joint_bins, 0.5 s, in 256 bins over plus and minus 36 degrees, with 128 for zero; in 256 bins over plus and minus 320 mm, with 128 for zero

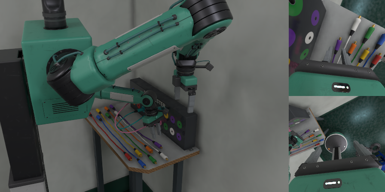R joints 124 26 -128 117 -69 59 -106, 489 -108 1220, 0 0 -100, 0 -100 0, 110. L joints 14 35 -38 100 38 -76 -28, 508 228 870, 16 -16 -97, -89 -45 -8, 30. Torso joints 859. Base. Camera 21 -1059 1738, 28 86 -42, 95 -31 0

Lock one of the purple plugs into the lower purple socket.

128 128 128 128 128 128 128 255 125 122 123 107 122 148 121 70 128 128 128 128
